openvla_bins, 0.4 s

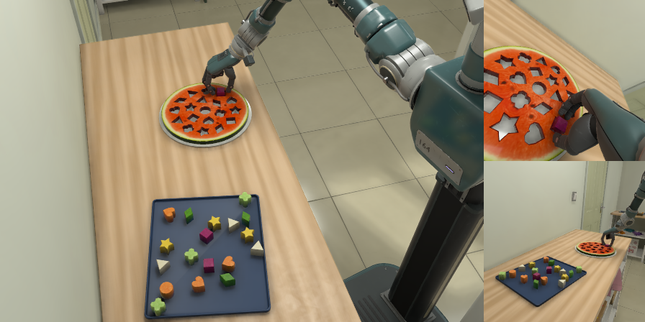R -68 -228 1602, 1 67 74, -100 4 -2, 32, tips 15 22 125, 24 70 126, 7 69 125, -10 43 58, -22 41 53. Base. Camera 1067, 0 -67 -74

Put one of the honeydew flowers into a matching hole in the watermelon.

133 129 90 128 122 121 86 128 129 128 127 128 128 128 128 128 128 126 132 129 126 130 128 128 128
